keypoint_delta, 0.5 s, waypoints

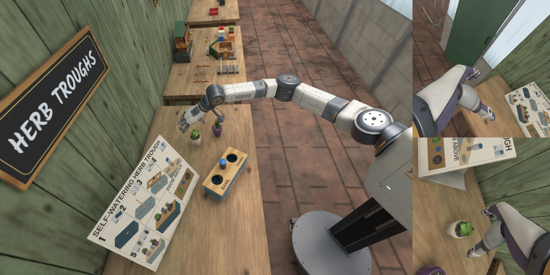R -123 708 679, -15 93 32, -90 0 -43, 96, tips 15 -12 123, 21 102 126, 4 106 125, -13 107 122, -28 102 103. L 221 545 -92, -78 39 50, 50 -11 86, 96, tips 15 12 123, 21 -106 124, 4 -106 125, -13 -107 122, -28 -104 102. Camera 859, -6 76 65, 100 8 0

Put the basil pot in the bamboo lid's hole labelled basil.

R500565500483499492517499508t500513501i500491500m500487500r500486500l500492504 L500500500500500500500500500
